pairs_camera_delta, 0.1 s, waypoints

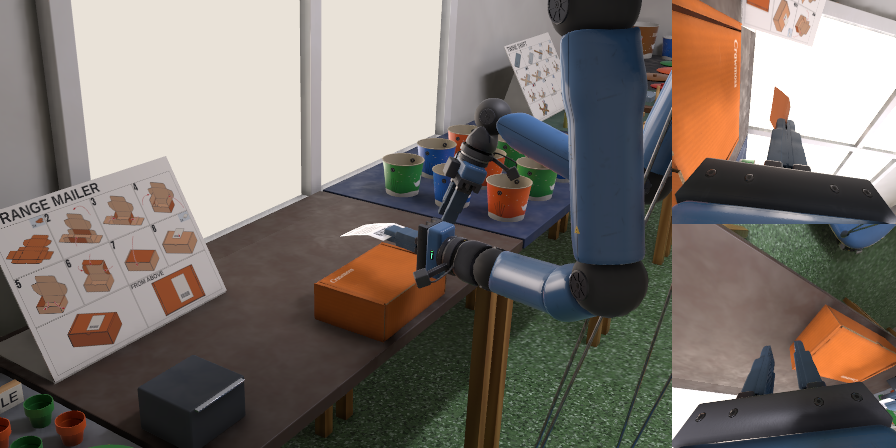R 236 -22 1709, -36 87 32, 8 38 -92, 30. L 108 18 1526, -74 -27 62, 0 -91 -40, 0. Base. Camera 1513, 1 -93 -37

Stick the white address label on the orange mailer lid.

R: position x=-62 y=+13 z=-37 rotation rx=-0.4 ry=+16.5 rz=+4.3 | L: position x=+37 y=+34 z=+34 rotation rx=-2.8 ry=-6.6 rz=-4.1 grip=+1 | base forward=+0 left=+0 turn_left=+0.0
